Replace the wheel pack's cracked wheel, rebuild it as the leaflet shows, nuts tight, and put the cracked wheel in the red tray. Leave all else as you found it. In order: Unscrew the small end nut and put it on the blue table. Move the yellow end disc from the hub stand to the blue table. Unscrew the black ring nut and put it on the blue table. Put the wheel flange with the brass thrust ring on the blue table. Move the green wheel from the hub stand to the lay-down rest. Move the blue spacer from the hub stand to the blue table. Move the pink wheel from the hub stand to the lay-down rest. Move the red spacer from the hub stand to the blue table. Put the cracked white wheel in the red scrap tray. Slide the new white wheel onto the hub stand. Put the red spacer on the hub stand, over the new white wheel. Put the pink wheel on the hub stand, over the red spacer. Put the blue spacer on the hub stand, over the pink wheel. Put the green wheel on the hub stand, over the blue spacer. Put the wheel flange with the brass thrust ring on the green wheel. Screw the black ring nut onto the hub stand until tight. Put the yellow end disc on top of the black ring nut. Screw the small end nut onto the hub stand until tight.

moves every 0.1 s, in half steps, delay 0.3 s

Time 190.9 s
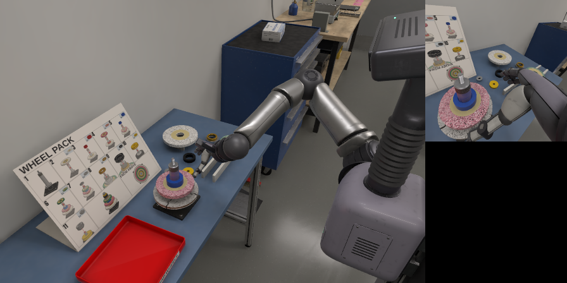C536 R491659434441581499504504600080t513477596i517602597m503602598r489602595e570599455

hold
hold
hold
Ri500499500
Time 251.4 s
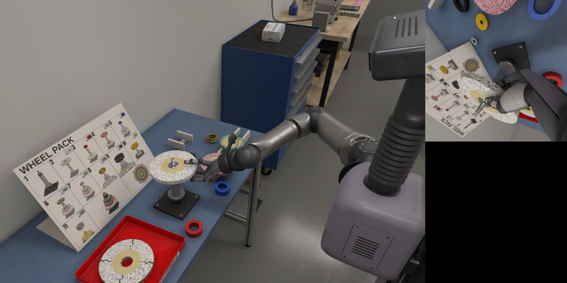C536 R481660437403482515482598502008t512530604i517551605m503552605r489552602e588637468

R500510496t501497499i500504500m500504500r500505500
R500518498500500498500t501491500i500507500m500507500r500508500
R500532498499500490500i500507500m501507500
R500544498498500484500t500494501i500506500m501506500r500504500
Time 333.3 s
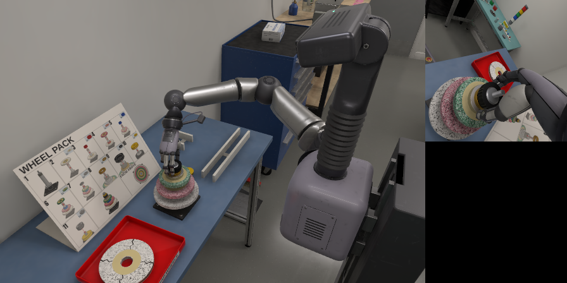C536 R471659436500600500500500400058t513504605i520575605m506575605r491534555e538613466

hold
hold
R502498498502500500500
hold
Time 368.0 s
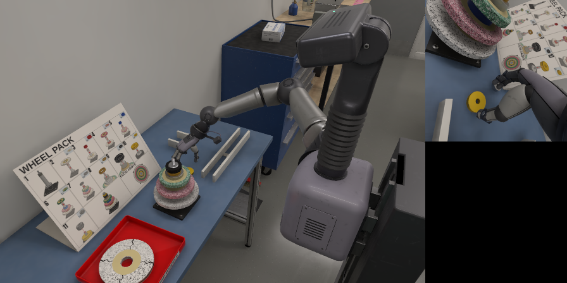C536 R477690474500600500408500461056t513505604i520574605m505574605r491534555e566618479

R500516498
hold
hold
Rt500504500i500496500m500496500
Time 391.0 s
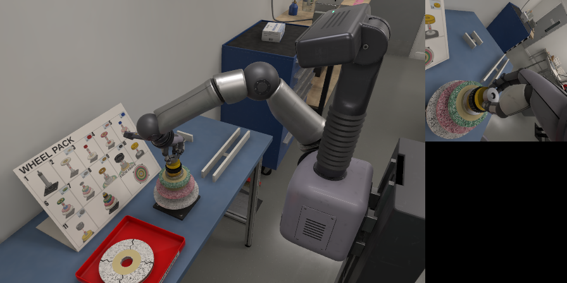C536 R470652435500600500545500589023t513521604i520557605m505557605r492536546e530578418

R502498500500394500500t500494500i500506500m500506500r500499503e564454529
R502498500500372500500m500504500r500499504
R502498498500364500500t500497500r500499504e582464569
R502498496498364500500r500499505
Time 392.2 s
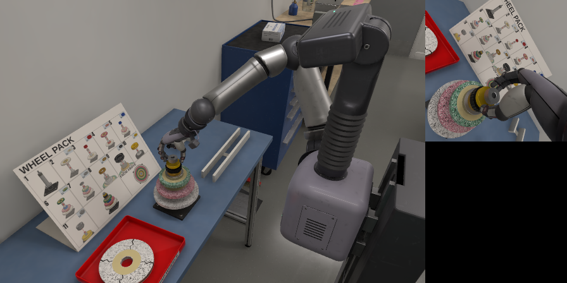C536 R471652435500600500400500507037t513514604i520564605m505564605r492534555e560581459

R500500500500382500500
R500500498498372500500
R500498496498364500500e414566488
R500498496498362500500
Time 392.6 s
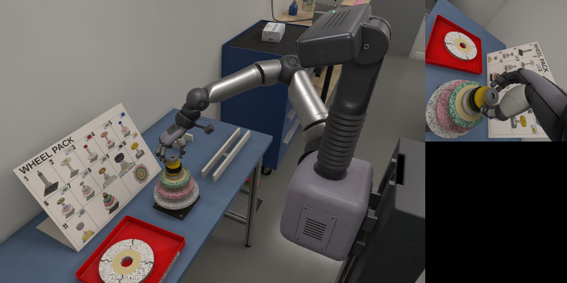C536 R471652436501600501418501442037t513514604i520564605m505564605r492534555e557600472

R500500496500362500500
R500500496500362500500
R501498494500382500500
R501498494500428500500
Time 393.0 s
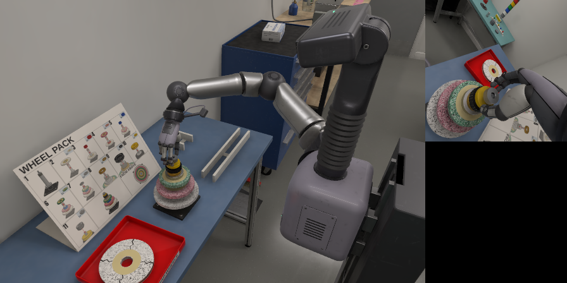C536 R471652436500600500488500401037t513514604i520564605m505564605r492534555e541610467

hold
R502498500
hold
hold
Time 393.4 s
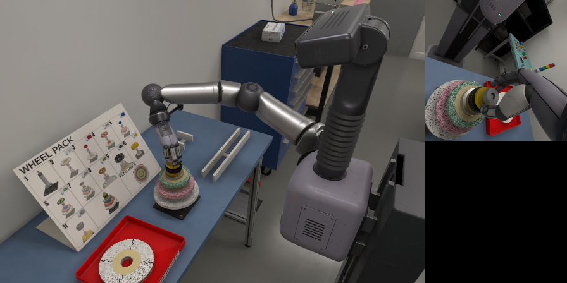C536 R470652435500600499549499413037t513514604i520564605m505564605r492534555e529612458

Rt500507500i499492500m500493500
R500498496504502500500t500512500i499488500m500489500
R500498496504504500500t500509500i500492500m501492500
R500498498502506500500t500505499i500498499m500498499
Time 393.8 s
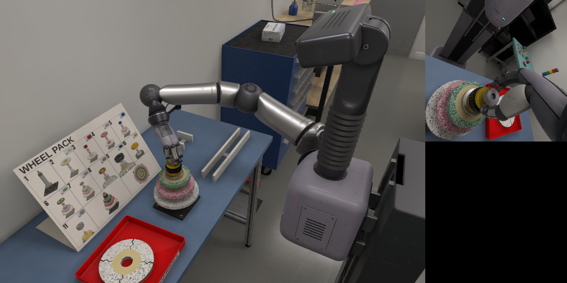C536 R471652436500600499550499413037t513514604i520564605m505564605r492534555e529611457

R500498498500516500500t501514496i499495498m500496497r500500498
R500498498500530500500t502522493i498490497m499491496e523502522
R502498498502568502500m500490496r500500498
R502498498502606502500t502522493i498487497m500489497r500500498
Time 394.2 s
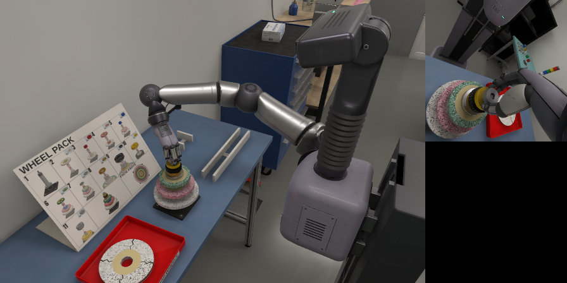C536 R470652435500600501547501412025t513520604i520557605m505558605r492534555e530611458

R502496498500632500500i498487496m500489496r500500498e602478567
R502498498498640500500r500500498
R500498498498638502500t503522492r500500498
R500498498500636502500e586442514
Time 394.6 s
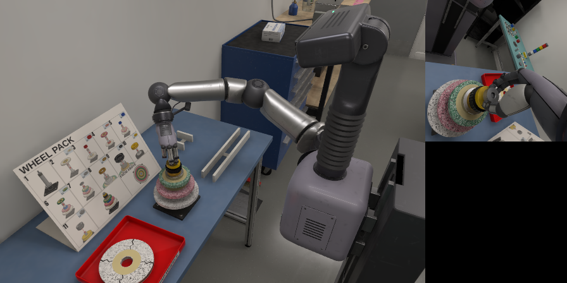C536 R470652436500600502502502400022t512522604i520557605m505557605r492534552e542609467

R500498498500628502500r500500498
R500498496498620502500
R500498496498614502500
R500498496498612500500r500501498
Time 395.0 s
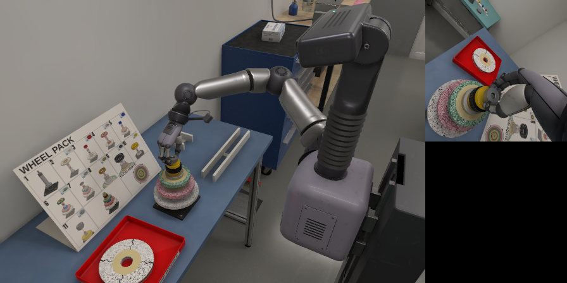C536 R471652436502600502425502434022t512522604i520557605m505557605r492534550e558599471

R500498498500612500500
R500498498500620500500
R500496500502630500500
R500496500502638500500t504522492r500501499
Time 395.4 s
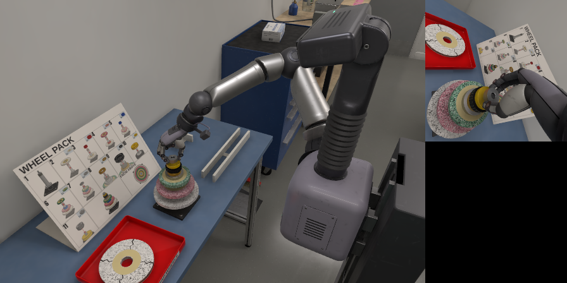C536 R471652435502600499400502499022t512522604i520556605m505557605r492535548e558578455

R500498500502642500500e429488369
R500498500502644502500
R500498500502642502500e419532423
R500498498502642500500
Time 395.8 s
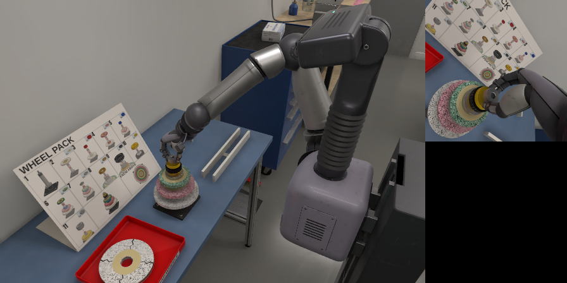C536 R470652435501600498430502572022t513522604i520556605m505556605r492536547e548567427

R500498498500638498500e419560475
R502498498500600498500
R502498498500552498500
hold
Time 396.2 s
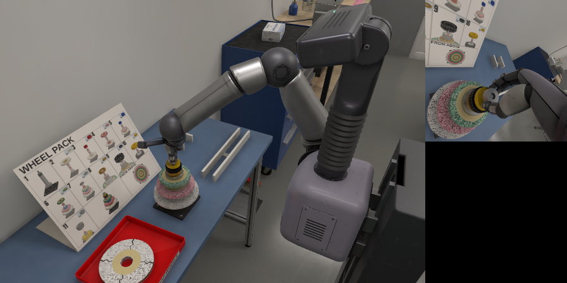C536 R470652436499600499513501599022t512521604i520556605m505556604r492536547e534575415

R502496498500504500500
hold
Rt503520493i499491497m500492497
R502496498500496500500t501509498i499496499m500497499
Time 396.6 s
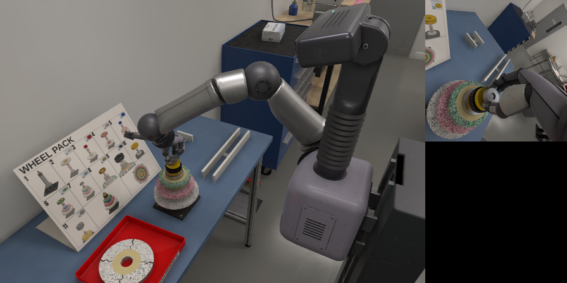C536 R470652435500600499545501589022t512522604i520556605m505556605r492536547e530578415

R502498498500492500500t500499500i500501500m500501500
R502498498500476500500t500498500i500502500m500501500
R502498498500456500500t500497500i500503500m500503500e525478509
R500498500500422500500t500496500i500503500m500504500
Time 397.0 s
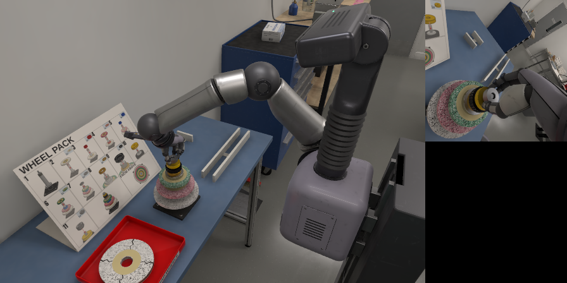C536 R470652435500600499544501590023t513521604i520557605m505557605r492536547e530578415

R500498500500392500500t500494500i500505500m500506500r500499503e564456533
R502498500500372500500t500496500m500504500r500499504
R502498498500364500500r500499504e580464569
R502498498498362500500r500499505
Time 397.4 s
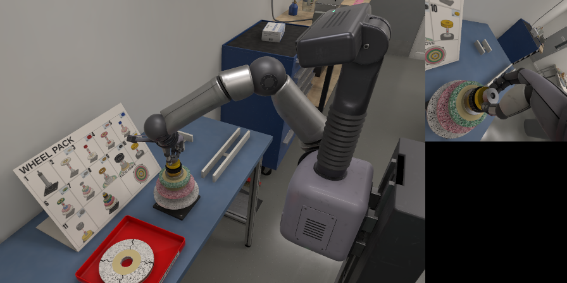C536 R470652436500600499512501599030t513518604i520560605m505561605r492536547e537572418

R502500496498364500500r500499504
R502500498498368500500r500499504e565524630
R500500498500374502500e555556649
R498498500500380502500e546592660
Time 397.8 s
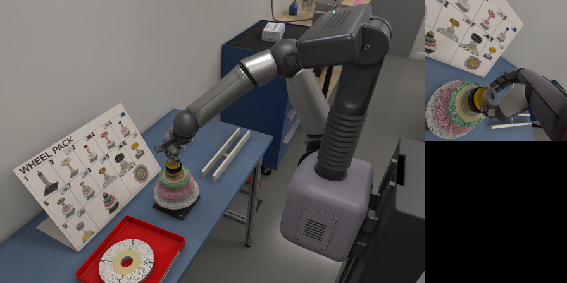C536 R470652435501600499433502574037t512514604i520564605m505564605r492534552e551568433

R498500502500386502500
R500500502500390500500
R500500502500390500500
R500498500500386500500
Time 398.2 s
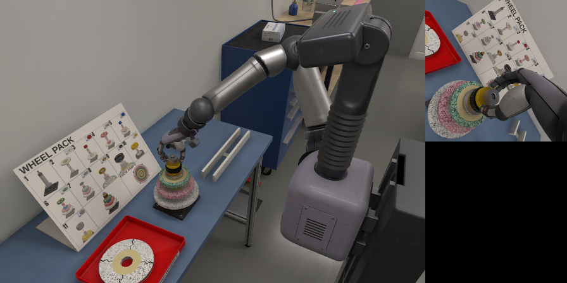C536 R470652435501600500400501504037t512514604i520564605m505564605r492534555e559581459

R500498500500380500500
R500500498498370500500e432578506
R500500496498364500500
R500500496498362500500
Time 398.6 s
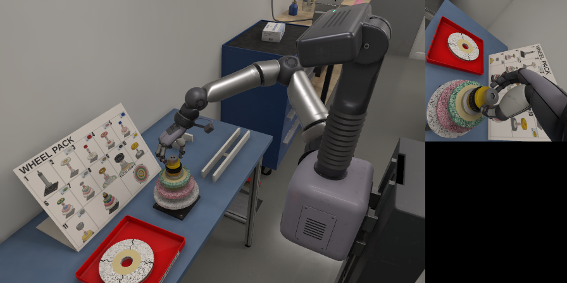C536 R470652436501600501421502439037t512514604i520564605m505564605r492534555e556600471

R500498496500362500500
R502498496500362500500e391526426
R501498494500390500500
R502500496502438500500
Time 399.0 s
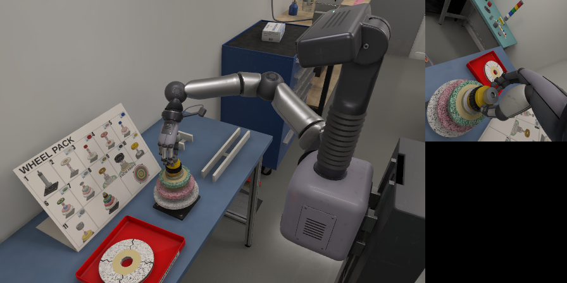C536 R470652436500600501493501400037t512514604i520564605m505564605r492534555e539609466

hold
hold
hold
R500498496500500500500t500501500i500499500
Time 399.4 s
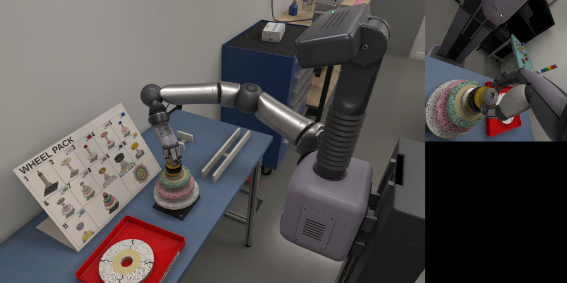C536 R470652435500600500550500413037t512514604i520564605m505564605r492534555e529612457

R500498496t500509500i500491500m501491500
R500498498500502498500t500502500i500499500m500499500
R502498498500504498500t501510499i499496499m500496499r500500499
R502500498500508500500t500503500i500495500m500495500r500500501
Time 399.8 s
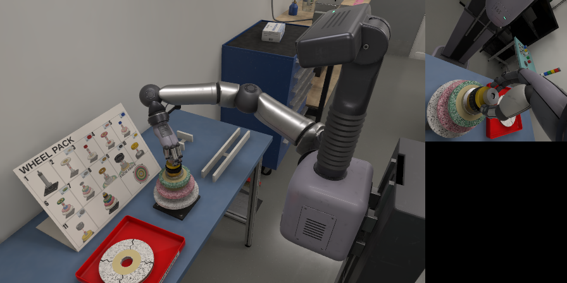C536 R470652435500600501550501414036t513515604i520563605m505564605r492534555e529612457

R502500496500516500500i500496500m500496500
R502498496500530500500t500497501i500502501m500496501r500500501
R502500498500568500500t501508498i499498499m500499499r500500499
R500500500500606500500t502518495i499494498m500495498r500500497
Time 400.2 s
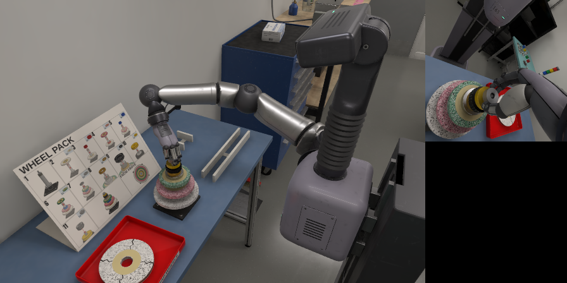C536 R470652435500600500547500412025t513520604i520558605m505558605r492534555e530612458

R502498500500632500500t503524492i499490497m500493496e604480569
R504496498500640502500t504523492i499489497m500491496
R504496496500640502500t505521493r500500498
R504496496498636502500t505522493i498487497m499489496r500500498
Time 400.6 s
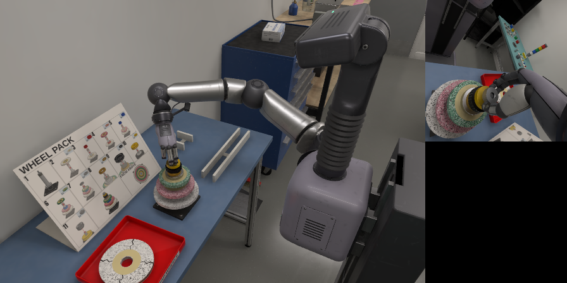C536 R470653436501600501503501400023t511522604i520558605m505557605r492534554e542609467

R503496494498626502500t506522493r500500498e566426493
R501496492498618502500r500500498
R501496492498612502500e518380426
R501496492500608502500t506523492m500492497r500500498e497364388
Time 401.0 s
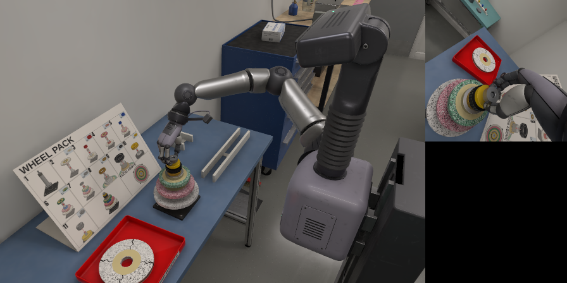C536 R470653436501600501425502433022t511522604i520557605m505556604r492534552e558599471

R501496494500608502500e480368357
R501496494502618500500
R500496496502630500500t507524492r500501498e448420325
R500496496502638502500
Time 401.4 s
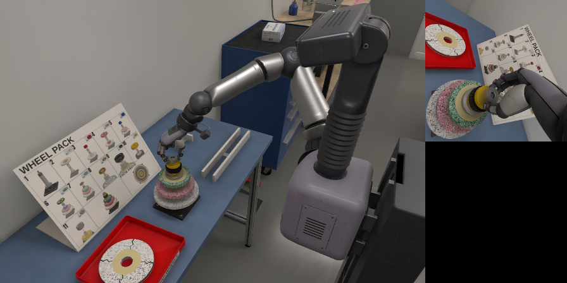C536 R470653436501600499400501497021t510522604i520557605m504555604r492534549e558577454

R498496496504642502500e433490367
R498496496504642502500
R496496496502642500500t507523492r500501500e419536423
R496498496502642500500e416552455
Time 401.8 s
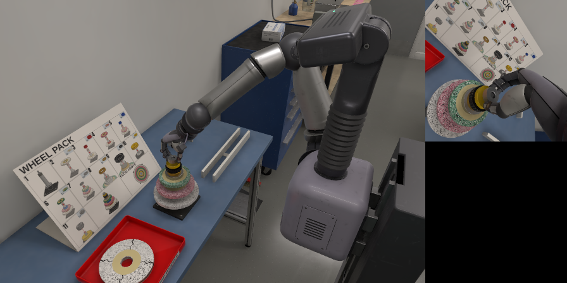C536 R471653436501600498429502570021t511522604i520557606m504556604r492535547e548567426

R496498496502642500500e417564493
R498498498502606500500
R498498498502558500500
hold
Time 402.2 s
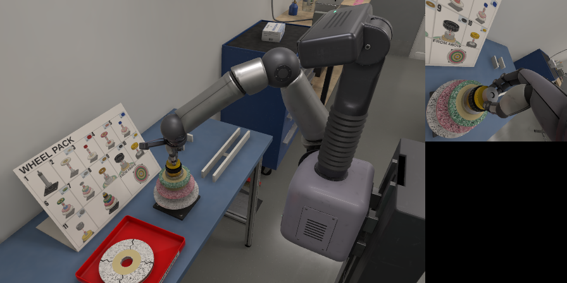C536 R471653435500600499510501600021t512522604i520557606m504555604r492535547e534575416

hold
hold
R496496500500498500500t504516495i499491497m501495498
R496496500500490500500t501504499i500498499m500499499
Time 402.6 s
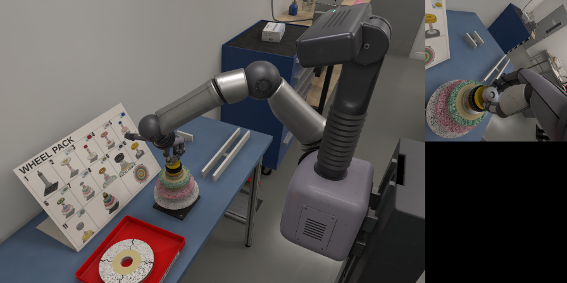C536 R471653435499600500545500589021t512522604i520558606m504555604r492536547e530578416

R496496500500472500500t500499500i500501500m500501500
R498496500500448500500t500498500i500502500m500502500e529476511
R498498500500416500500t500497500i500503500m500503500
R500498500500386500500t500495500i500505500m500505500r500500501e567456539
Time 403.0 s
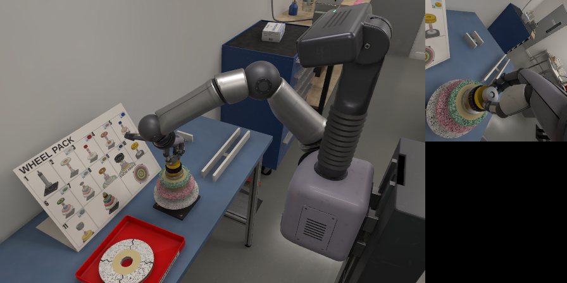C536 R471653435500600500542500591023t512521604i520558605m504556604r492536547e531577417

R502498498500368500500t500494500i500505500m500507500r500499504
R502498498500364500500i500503500m501504500e579466574
R502498498500362500500t500498500r500499505
R502498496500364500500r500499504e573506615
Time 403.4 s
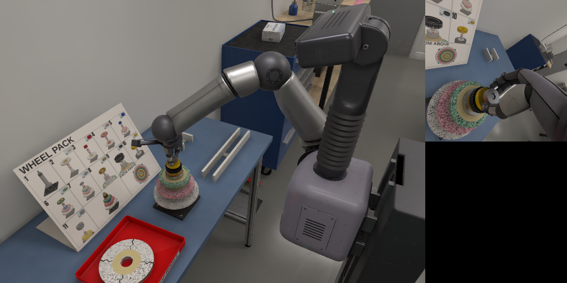C536 R470652436500600500487500599032t512517604i520562605m504561605r492536548e541570423

R502500496500370500500r500499504
R500500498498376500500m500500501e555564647
R500500500498382500500e545596650
R498498502498388502500
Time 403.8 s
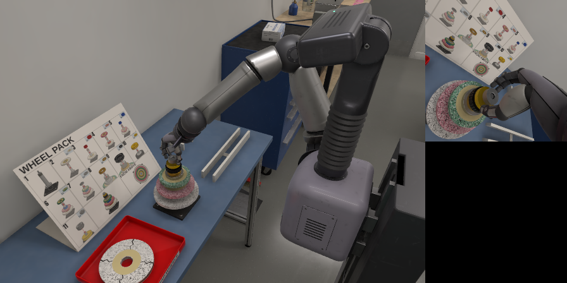C536 R471652435501600500416501555037t512514604i520564605m505564605r492534554e554570441

R498500504500392502500
R498500502500392500500
R500500500500388500500
R500500498500380500500
